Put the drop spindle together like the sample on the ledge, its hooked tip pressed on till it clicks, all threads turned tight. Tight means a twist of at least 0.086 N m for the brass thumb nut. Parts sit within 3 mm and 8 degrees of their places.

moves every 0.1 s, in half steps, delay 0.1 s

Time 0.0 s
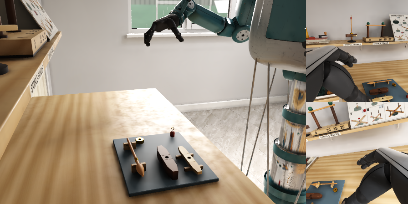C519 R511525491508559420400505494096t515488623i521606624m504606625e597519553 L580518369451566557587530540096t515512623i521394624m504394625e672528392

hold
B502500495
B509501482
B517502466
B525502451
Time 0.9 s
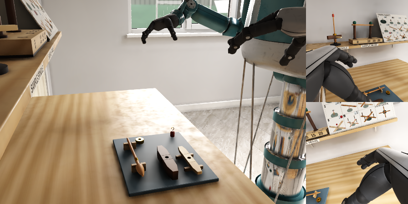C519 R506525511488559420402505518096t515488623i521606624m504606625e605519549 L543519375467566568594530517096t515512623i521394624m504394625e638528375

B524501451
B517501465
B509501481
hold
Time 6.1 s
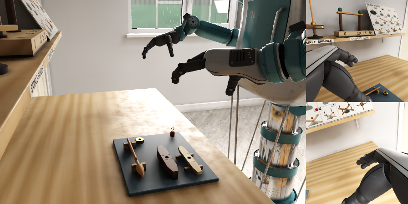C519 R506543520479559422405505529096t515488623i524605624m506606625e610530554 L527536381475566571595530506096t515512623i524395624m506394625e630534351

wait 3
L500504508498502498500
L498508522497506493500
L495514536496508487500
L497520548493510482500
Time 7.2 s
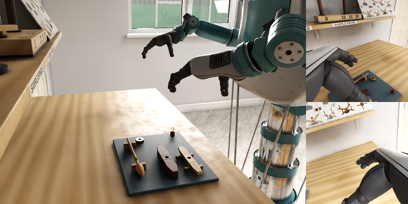C519 R506543520479559422405505529096t515488623i524605624m506606625e610530554 L528544397498577563600507493096t515512623i524395624m506394625e619533346

L508540542472500476500e448484476
L510540531467496479500e446482473
L509536516467490483500e450478474
L508532502467484490500e454474475
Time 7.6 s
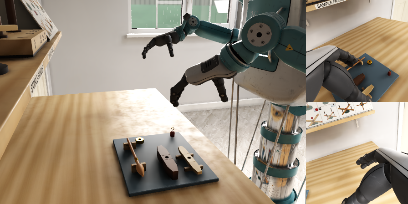C519 R506543520479559422405505529096t515488623i524605624m506606625e610530554 L530554403510589544600491497096t515512623i524395624m506394625e607530341

L506528491468480496500e458472476
L503522484469480500500e464472477
L500514480475480503500e467472481
L498510477478480506500e473474483
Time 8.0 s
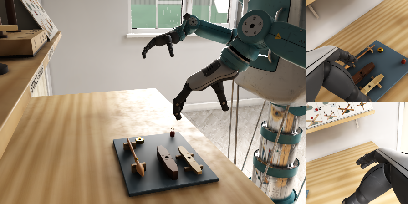C519 R506543520479559422405505529096t515488623i524605624m506606625e610530554 L530558400505597525599491514096t515512623i524395624m506394625e600524336

L500506478482482509500e478478486
L500500480486484510500e484482489
L499500484491488506500e489486492
L498500491495494503500e493492497
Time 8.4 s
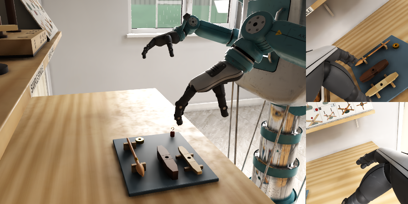C519 R506543520479559422405505529096t515488623i524605624m506606625e610530554 L530559395497599515596499526096t515512623i524395624m506394625e596520333

L499500496498498502500e496496499
hold
hold
R501504476504496501500t500501500i500497501m500499500
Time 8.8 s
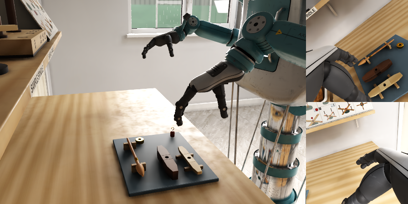C519 R506543520479559422405505529096t515488623i524605624m506606625e610530554 L530559394496599513596500527096t515512623i524395624m506394625e596519333

R500508447508492502500t500506501i500490501m500493500
R499510418510488500500t500511501i500486501m500488500
R501512400512484500500t500515501i500488500m500488500
R502514393516482501500t500513500i500490500m500488500
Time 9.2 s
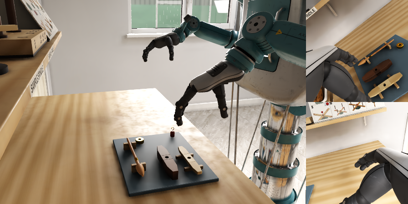C519 R506545504486565425402503521079t515499624i524591626m506595625e605533551 L530559394496599514596500527096t515512623i524395624m506394625e596519333

R501514390516482501500t500512500i500489500m500488500
R501514388514482503500t500513500i500489500m500488500e453540450
R501514388514482503500t500512500i500490500m500488500e452538440
R501514388516482501500t500504500i500495500m500495500e449534437
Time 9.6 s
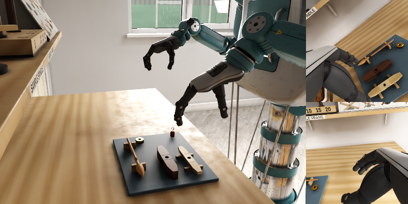C519 R507549481494573432400500508050t515514624i524578626m506581625e595541541 L530559394496599513596500527096t515512623i524395624m506394625e596519333

R501516390516484501500t500502500i500497500m500495500e445530435
R501516390514484501500t500502500i500497500m500498500
R503516389514482501500t501516497i499491498m500492498
R503514387516482501500t500501500i500499500m500499500e441510438
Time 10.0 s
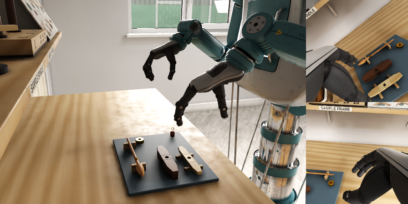C519 R507552457502580440400499496039t515520624i523573625m506575625e584547526 L530559394496599514596500527096t515512623i524395624m506394625e596519333

R501514388516482501500t500498500i500503500e430502450
R501514388514482501500e418494460
R503516389514482503500e409486462
R502516393514482503500e406476462
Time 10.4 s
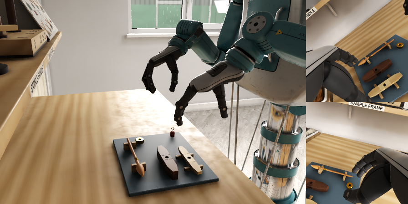C519 R508556433508587451402499482042t515519624i523575625m506575625e567546516 L530559394496599513596500527096t515512623i524395624m506394625e596519333

R501514400512484500500e411470456
R501510423510488500500e437476455
R502508447506492499500e469486461
R501504472
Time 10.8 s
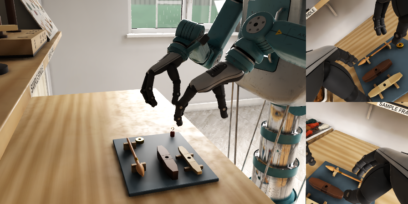C519 R509559416511591459404500473042t515518624i523576625m506575625e553541507 L530559394496599514596500527096t515512623i524395624m506394625e596519333

R500500490500498500500
hold
hold
R500524492t500497500i500502500m500503500 L495522505t500498501i500506501m500503500
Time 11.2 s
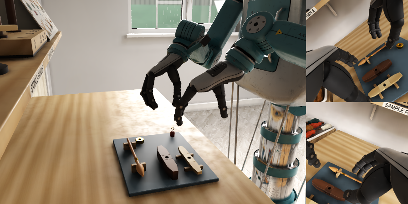C519 R509559415511591460404500472042t515518624i523576625m506575625e552541506 L530559394496599514596500527096t515512623i524395624m506394625e596519333

R497548481 L490546512t500492501i500511501m500508500
R495568471m500502500 L482568517t500488501i500514500m500512500
R493574464 L480578519t500487501i500512500m500512500
R493566470 L483566515i500512500m500512500
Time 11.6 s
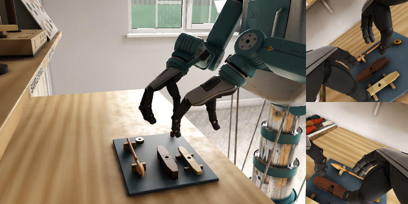C519 R508572409512591460404500472047t515516624i523577625m506578625e555542502 L526572397496599514596500527078t515501626i524410625m506406625e596525338

R498548479 L490546510i500513500m500512500
R500524490 L495524505t500497498i500512500m500512500
L498508502t500493499i500505500m500512500
Lt500490500i500503500m500505500
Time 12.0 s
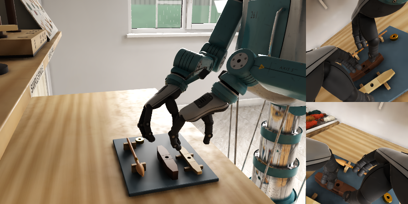C519 R507578406512591459404500472047t515516624i523577625m506578625e556542499 L525579399496599514596500527056t515494624i524424625m506421625e596528341

Rt500503500i500498500m500497500 Lt500489500i500504500m501505500
Rt500508499i500497499m500496499 Lt500489500m501505500
Rt500502500i500498500m500498500 Lt500496500
Rt500509499i500496500m500496499 Lt501482496i499511498m499512497
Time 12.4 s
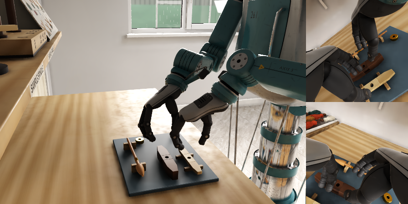C519 R507578406511591459404500473039t515521624i523575625m506575625e556542499 L525579399496599514596500527039t515482625i524427625m507427625e596528341

Rt500498501i500500501m500500501 Lt500497500i500501500m500501500
Rm500501500 Lt500489498i500504499m500504499
Lt499505501i501495501m500495501
hold
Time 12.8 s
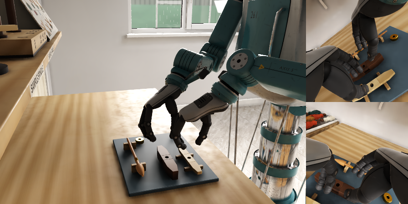C519 R507578406511591459404500473041t515519625i523575626m506575625e556542499 L525579399496599514596500527026t515473623i524432625m506431624e596528341

hold
R498520500 L500518500t500503501e498500502
R498538500 L500536500e501504506
R500546498 L500544502e504510509
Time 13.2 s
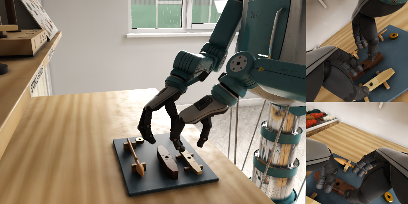C519 R507582406512591460404500473041t515519625i523575626m506575625e557542499 L525582399496599513596500527035t515479624i524428625m506428625e596528341

R500544500t500504500i500496500m500498501 L500544502t500497500i500503500m500502500e506512511
R500536500t500506500i500494500m500496501 L500538500t500494500i500505500m500504501e504510509
R500528500i500494500m500495500 L500528498t500494500i500505500
R500516500t500505500i500494500m500494500 L500514500t500495500i500505500m500505500
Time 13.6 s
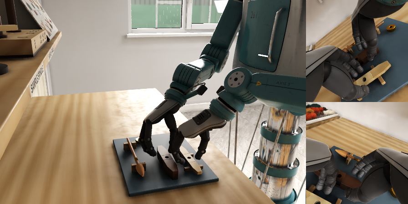C519 R507590406511591460404500472032t515524625i523569626m506572626e558543498 L525590399496599514596500527027t515474625i524432625m506431626e597530343

Rt500505500i500494500m500494500 L500504500t500495500i500505500m500506500
Ri500494500m500494500 Lt500495500i500505500m500506500
Rt500505500i500493500m500494500 Lt500496500i500506500m500505500
Rt500500499i500499499m500494499 Lt500500499i500504500m500506500
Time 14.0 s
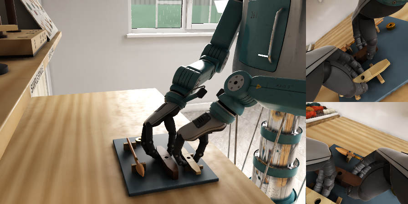C519 R507590406511591459404500473023t515527625i524564626m506565626e558543498 L525591399496599514596500527017t515470625i524438626m506437626e597530343

Rt500505499i500496499m500498499 Lt501493498i499503499m500503498
Rt501513497i499493498m500496498 Lt501485496i498505498m500505497
Rt502520494i499490497m500494497 Lt502479493i498507497m500507496
R500498500t502521494i498489497m500492497 L502498498t502481494i499508497
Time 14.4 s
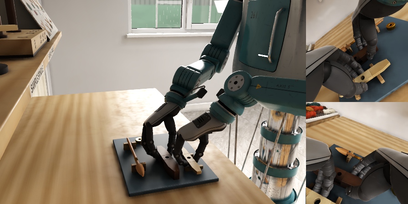C519 R507591406511591459404500473021t515528625i524563626m506564625e558543498 L525591399496599514596500527015t515468624i523438626m507438625e597530343

R495484507500498500500m500491496 L508484489i499510497m499509496
R488470518500496500500 L515466476500502500500
R483464533500490500500 L508450457500510500500
R485466546500482500500e462486560 L499440443500520500500
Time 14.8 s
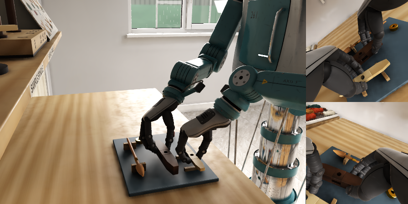C519 R505585410513591460405500469020t515528624i524563626m507563625e556542503 L527584394497599514597500524014t515468624i524439626m506438625e599525337

R486470550500476500500 L488434435500528500500
R489472549500472500500 L482438435500532498500
R494474540500470500500 L475450448505534497500
R499476528498470498500 L470464466511534498500
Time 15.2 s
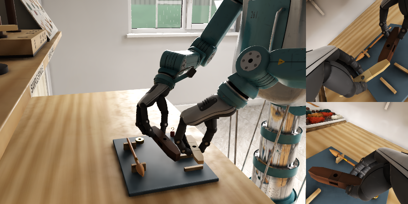C519 R503579420520591463413499451020t515528624i524563626m507563625e547538516 L523572381501599515600499502014t515468624i524439626m506438625e600508325

R501478516498470498500i499488496m499493498 L463482489515532497500
R502480509500468500500 L459500511517528495500
R504480501500468500500 L458512527520528494500
R507482495500470500500 L457518534522528494500
